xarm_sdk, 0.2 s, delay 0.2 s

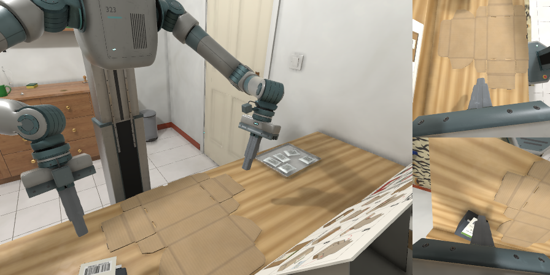R 559 -383 134, 34 0 -94, 0 100 0, 0. L 651 122 135, 0 -31 -95, -100 0 0, 0. Base. Camera 1027 -430 567, -65 62 -45, 68 73 2
right.set_servo_cartesian([558.7, -382.6, 133.7, 179.7, 19.7, -180.0])
right.set_gripper_position(0)
left.set_servo_cartesian([650.9, 122.1, 135.3, -179.7, -18.2, -90.0])
left.set_gripper_position(0)
base.move(0.0, 0.0, 0.0)

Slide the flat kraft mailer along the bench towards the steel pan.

right.set_servo_cartesian([556.9, -383.1, 133.8, 179.8, 19.9, -180.0])
left.set_servo_cartesian([648.9, 121.5, 136.6, -179.6, -18.2, -90.1])
base.move(-5.5, 98.0, -7.6)
